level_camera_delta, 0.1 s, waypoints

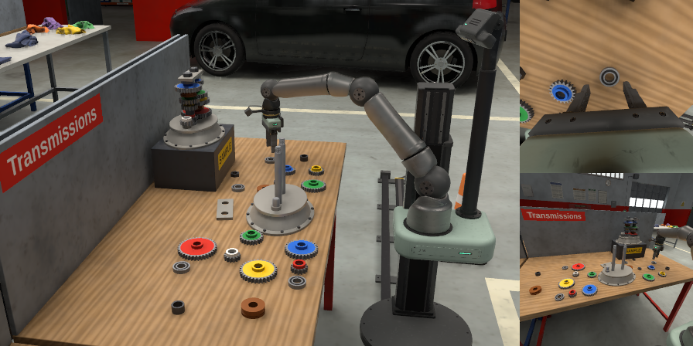R 32 796 2133, 0 100 0, -24 0 97, 61. Camera 863, -1 39 92, 100 2 0

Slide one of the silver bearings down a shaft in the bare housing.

R499509503500498500500
